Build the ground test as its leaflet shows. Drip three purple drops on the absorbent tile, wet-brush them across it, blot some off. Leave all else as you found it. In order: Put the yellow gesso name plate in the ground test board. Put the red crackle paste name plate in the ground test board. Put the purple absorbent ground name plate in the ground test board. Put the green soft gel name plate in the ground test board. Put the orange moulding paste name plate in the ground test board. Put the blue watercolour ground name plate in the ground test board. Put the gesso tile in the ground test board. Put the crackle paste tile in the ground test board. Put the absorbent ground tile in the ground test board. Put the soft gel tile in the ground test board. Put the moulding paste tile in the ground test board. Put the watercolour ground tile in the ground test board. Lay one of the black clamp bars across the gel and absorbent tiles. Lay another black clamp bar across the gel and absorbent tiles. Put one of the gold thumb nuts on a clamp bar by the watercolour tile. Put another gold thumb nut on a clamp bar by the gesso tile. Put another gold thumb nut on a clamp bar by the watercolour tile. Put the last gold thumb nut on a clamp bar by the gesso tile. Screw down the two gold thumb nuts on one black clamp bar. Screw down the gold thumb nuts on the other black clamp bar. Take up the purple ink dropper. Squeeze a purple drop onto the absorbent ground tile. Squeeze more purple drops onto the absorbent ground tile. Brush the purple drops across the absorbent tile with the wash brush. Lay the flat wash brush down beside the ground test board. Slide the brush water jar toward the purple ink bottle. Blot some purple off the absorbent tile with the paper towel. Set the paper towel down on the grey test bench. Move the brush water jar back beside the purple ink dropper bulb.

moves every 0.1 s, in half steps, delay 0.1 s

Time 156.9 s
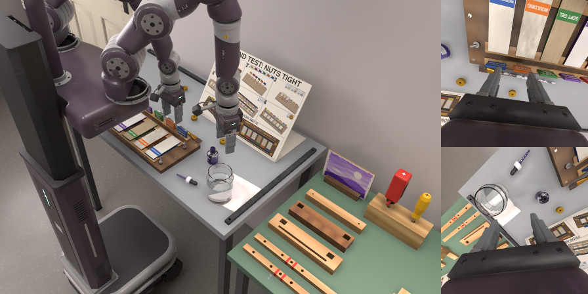C543 R513713482499600500465500594066e496586482 L466734541500600500429500570055e435612543

hold
hold
hold
hold
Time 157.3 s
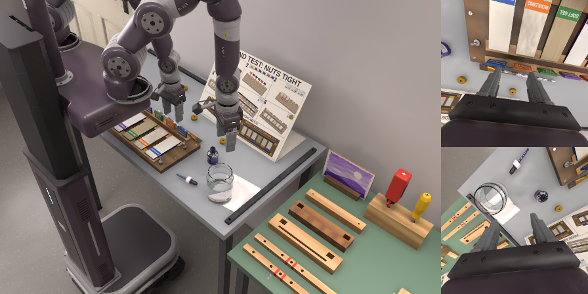C543 R512712481501600500465500594066e499586483 L465733541501600501429500570055e438612545

L506502505
hold
hold
hold
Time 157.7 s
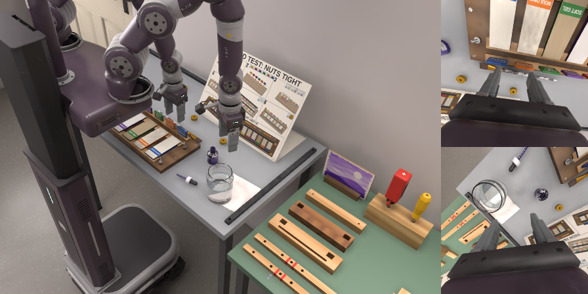C543 R513712482500600500465500594066e499586484 L466733542500600500429500570055e438612545

hold
hold
L498500524500490500500
L494500552500480500503
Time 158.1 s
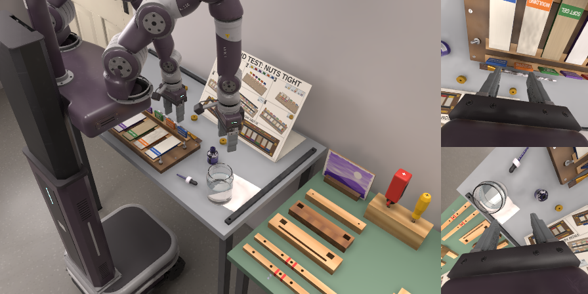C543 R513712482500600500465500594066e499586484 L466733542500600500428500570055e438612545

L491502582500468500500
L489502603500460500500
L490504620500454500500
L489504630500450498500
